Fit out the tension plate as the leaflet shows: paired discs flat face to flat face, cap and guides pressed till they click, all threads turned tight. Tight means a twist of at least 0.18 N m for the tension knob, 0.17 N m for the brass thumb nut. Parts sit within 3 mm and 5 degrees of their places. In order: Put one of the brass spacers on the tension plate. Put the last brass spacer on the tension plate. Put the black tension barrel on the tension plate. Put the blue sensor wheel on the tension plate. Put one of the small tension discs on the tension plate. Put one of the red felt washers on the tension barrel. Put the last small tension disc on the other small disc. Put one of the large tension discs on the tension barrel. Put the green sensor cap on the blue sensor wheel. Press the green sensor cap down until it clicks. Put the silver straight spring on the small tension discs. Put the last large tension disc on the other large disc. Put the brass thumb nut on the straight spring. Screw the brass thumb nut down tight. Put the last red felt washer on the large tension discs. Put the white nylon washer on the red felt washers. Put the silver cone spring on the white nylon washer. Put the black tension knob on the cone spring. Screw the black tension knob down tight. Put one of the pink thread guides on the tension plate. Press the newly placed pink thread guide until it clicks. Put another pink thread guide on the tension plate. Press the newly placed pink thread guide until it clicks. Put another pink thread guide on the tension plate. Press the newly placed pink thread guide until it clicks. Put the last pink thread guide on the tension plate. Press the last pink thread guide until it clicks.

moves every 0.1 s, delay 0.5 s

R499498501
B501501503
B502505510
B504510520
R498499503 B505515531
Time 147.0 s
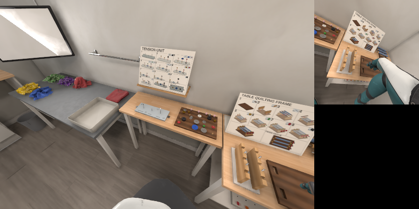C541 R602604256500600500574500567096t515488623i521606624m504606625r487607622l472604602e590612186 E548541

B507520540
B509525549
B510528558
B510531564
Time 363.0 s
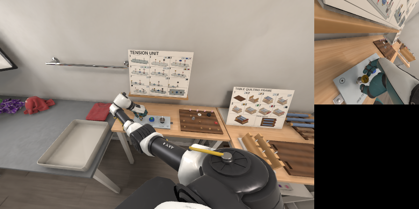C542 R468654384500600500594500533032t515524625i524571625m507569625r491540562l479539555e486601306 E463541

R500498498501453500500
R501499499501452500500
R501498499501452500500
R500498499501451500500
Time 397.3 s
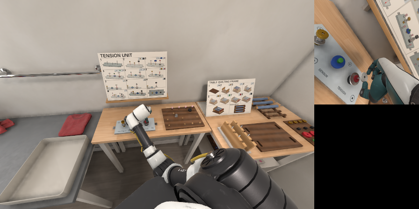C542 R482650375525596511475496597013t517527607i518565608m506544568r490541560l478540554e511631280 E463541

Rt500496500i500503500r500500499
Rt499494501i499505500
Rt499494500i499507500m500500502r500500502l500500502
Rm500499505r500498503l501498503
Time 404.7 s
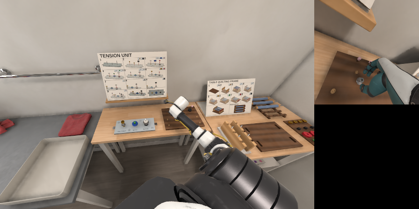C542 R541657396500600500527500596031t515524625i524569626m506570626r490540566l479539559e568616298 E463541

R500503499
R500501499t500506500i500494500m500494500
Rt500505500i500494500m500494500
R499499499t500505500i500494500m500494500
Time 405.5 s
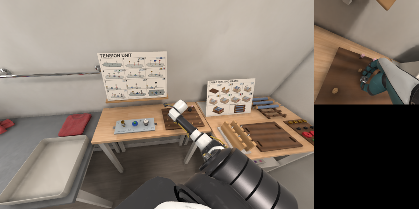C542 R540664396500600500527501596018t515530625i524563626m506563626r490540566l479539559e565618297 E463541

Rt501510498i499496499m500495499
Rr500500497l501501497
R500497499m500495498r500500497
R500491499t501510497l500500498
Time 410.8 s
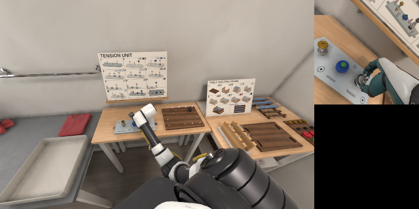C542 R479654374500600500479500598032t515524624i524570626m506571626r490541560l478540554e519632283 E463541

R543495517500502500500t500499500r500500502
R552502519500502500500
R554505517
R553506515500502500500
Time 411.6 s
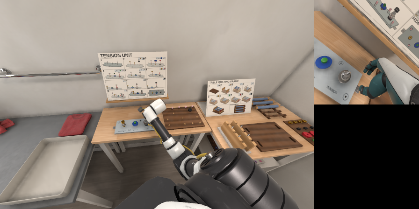C542 R499650382500600500482500598040t515520624i524574626m506575625r490541565l478539559e543628292 E463541

R551497521501502500500
R550495524500502500500
R549494525500502500500
R549494524500502500500
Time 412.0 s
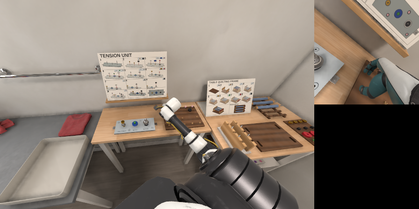C542 R521654388500600499485501599040t515520624i524574626m506575625r490541565l478539559e568617296 E463541

R550495524501502500500
R549499522501502499500
R547504520501502499500
R534509514500502500500
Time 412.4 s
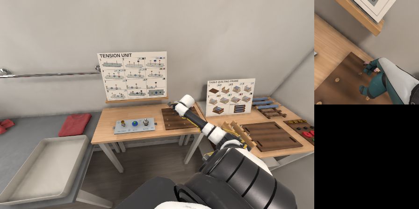C542 R541653397500600500487500599040t515519624i524574626m506575625r490541565l478539559e580606300 E463541

R519511508500502500500
R507507502
R501501499
hold
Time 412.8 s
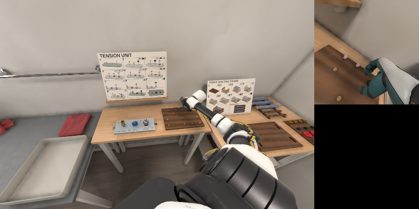C542 R565653409500600500490500600040t515519624i524574626m506575625r490541565l478539559e583596306 E463541

hold
R499499499
hold
hold
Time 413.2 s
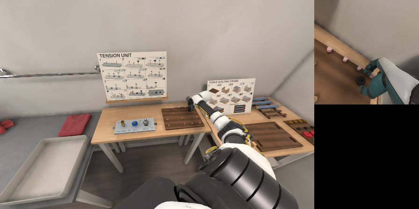C542 R573657412499600500492500600040t515519624i524574626m506575625r490541565l478539559e580597307 E463541

hold
hold
R499497498
R499497497
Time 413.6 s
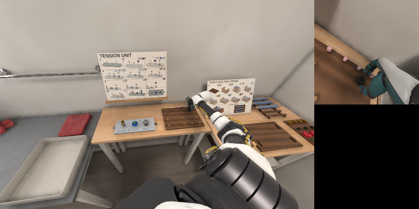C542 R573657412500600500492500600040t515519624i524574626m506575625r490541565l478539559e580598308 E463541

hold
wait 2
R499502499
R499507499
R499510499
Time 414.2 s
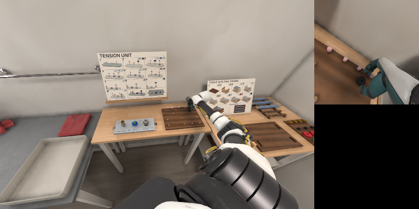C542 R573657412500600500492500600040t515519624i524574626m506575625r490541565l478539559e580597307 E463541

R500510499
R499508498
R499505498t500505500i500495500m500495500
R499502499
R499500499t500505500i500494500m500495500
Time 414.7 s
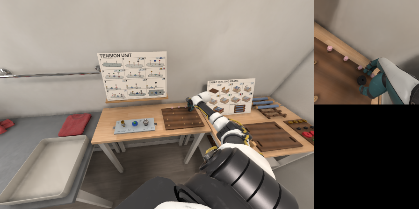C542 R572659412500600500492500600040t515519624i524574626m506575625r490541565l478539559e579599308 E463541

R500499498t500504500i500494500m500495500
Rt500504500i500494500m500496500
Rt500499500i500497500m500495500
Rt500504499i500498499m500499499
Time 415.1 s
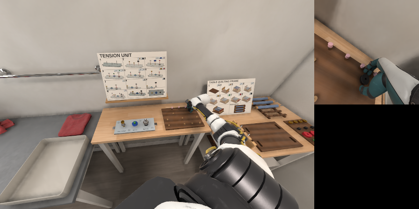C542 R572663412500600500492500600035t515522624i524571626m506572625r490541565l478539559e576601308 E463541

Rt501510498i499496499m500498499r500500498l501500498
Rt501517496i499494498m500496498r500500497
Rt501515496m500495498l501500497
Rt501515496i499492498m500493498r500500497
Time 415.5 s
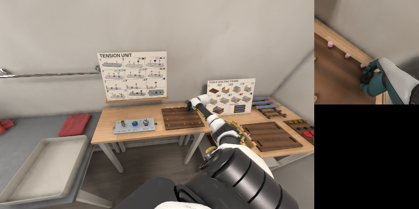C542 R573664412500600500492500600027t515525625i524566626m506567625r490541565l478539559e576601308 E463541

R499497499i499491498r500500497l500500498
R499490499t501514497l500500498
R499483498500499500500r500500497l500501498
R498484497500496500500
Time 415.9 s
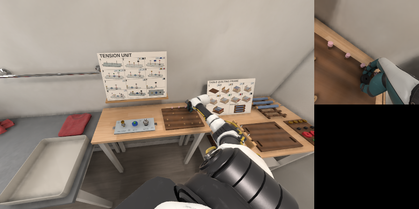C542 R573664412500600500492500600025t515527624i524566626m506567625r490541563l479539557e576601308 E463541

R496487495500492500500r500501497l500501498
R490488490500487500500
R483487485501484500500
R475488479500483500500t502515496r499501499l500501498
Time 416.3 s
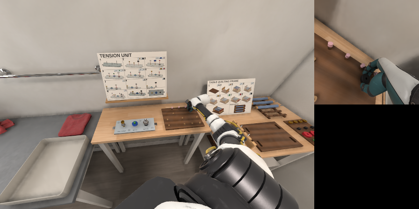C542 R572662412500600500492500600024t515527624i524565626m506567625r490541560l479539555e578600307 E463541

R468489474500482500500
R464491471500481500500
R461492470500481500500
R461494472499482501500
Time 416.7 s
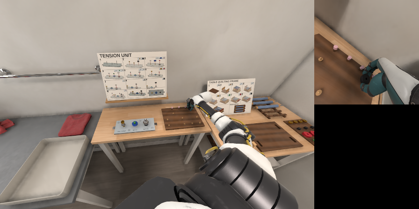C542 R570657409500600500478500598024t515527625i524565626m506566625r491541557l479541552e585594306 E463541

R461495473499482501500
R461495475500481500500
R462494477500481500500
R463493480500482501500
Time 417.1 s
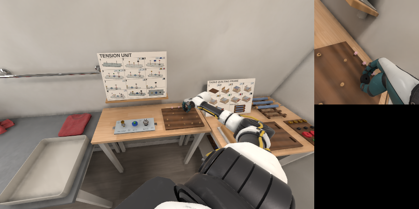C542 R558653401501600501456500590024t515527624i524565626m506566625r490542556l478541551e591586303 E463541

R463493481500482501500
R463492483499482500500
R462492485499482500500
R462491488500482500500
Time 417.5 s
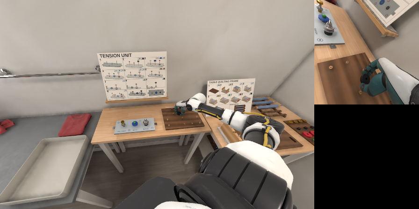C542 R540652388501600501430500572024t515527624i524565626m506566625r490542556l478542551e594583303 E463541

R460490489500482500500
R456488490500482500500
R453488491500482500500
R452489494500482500500
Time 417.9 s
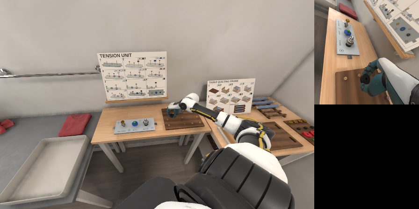C542 R526650381500600500415500553024t515527624i524565626m506566625r490542556l478542551e590590303 E463541

R450490495500482500500
R453492496500482500500
R458495496500482500500
R469500497500482500500
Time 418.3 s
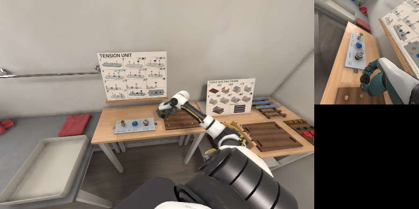C542 R506645376500600500403500525024t515527624i524565626m506566625r490542556l478542551e569609306 E463541

R480503498500484500500
R491502499501490500500
hold
hold
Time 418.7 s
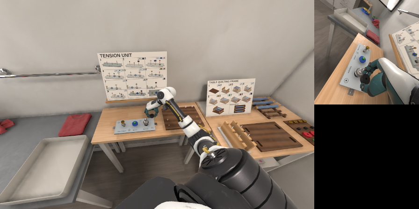C542 R486642374500600500400500498024t515527624i524565626m506566625r490542556l478542551e542616310 E463541

hold
Rt503515496r500501499
hold
hold
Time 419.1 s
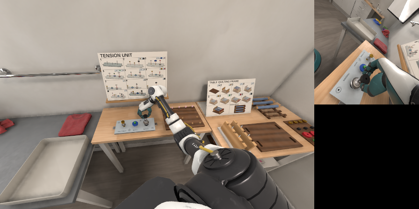C542 R479644374500600500402500479024t515527624i524565626m506566625r490542556l478542551e533615312 E463541

R500498498
R500499498
R501501498
R501503498
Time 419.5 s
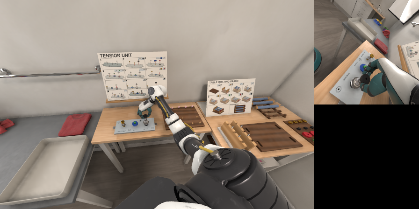C542 R479644374500600500402500479024t516527625i524565626m506566625r490543556l478542551e533615312 E463541

R500503498
R500503499
R500503499
R500502499
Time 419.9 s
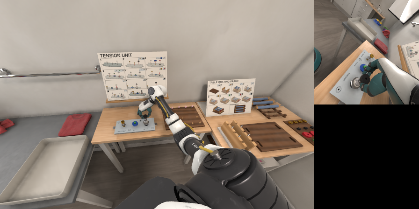C542 R479644374500600500402500479024t517527625i524565626m506566625r490543556l478542551e534615312 E463541

hold
hold
hold
R500501498t500515496
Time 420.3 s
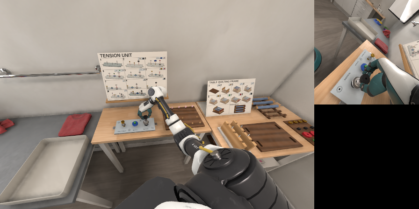C542 R479646374500600500402500479024t517527625i524565626m506566625r490543556l478542551e534616312 E463541

R500504498
R500503498
hold
hold
R500500498500522499500t502516495i498491497
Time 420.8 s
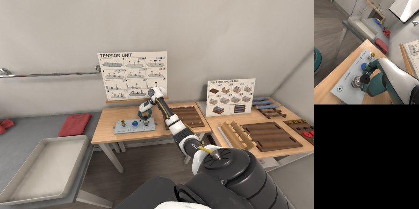C542 R479647374500600500402500479024t517527625i524565626m506566625r490543556l478542551e534616311 E463541

R500500498499544499500m500493497
R500499498500552500500t503517495
R500499499500553500500
R500499499501554500500
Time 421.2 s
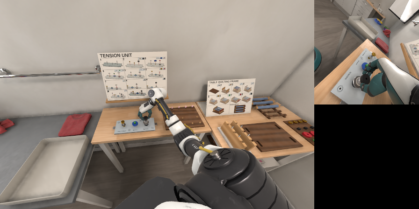C542 R479648374500600500402500479024t515527624i524565626m506566625r490543556l478542551e534616311 E463541

R500499499501553500500
R500499498500553500500
R500499499500554499500
R500499499500554499500
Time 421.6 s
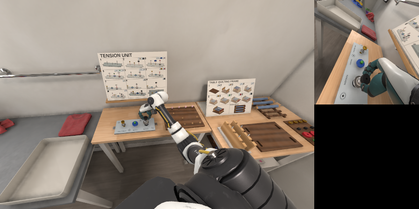C542 R479648374500600499408501538024t515527624i524565625m506567625r490543556l478542551e537625299 E463541

R500499498500553499500
R500499498500553499500
R500499498500553498500
R500499498500554499500
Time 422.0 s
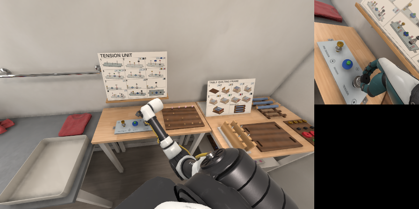C542 R479648374499600499461500592024t516527624i524566626m506567625r490543556l478542551e521631286 E463541

R500499498500551499500t501512497i499492498m500494498
R501498498500532499500t500504499i500497499m500498499
R501498498500512499500t500499500i500501500m500501500
Rt500497500i500504500m500504500
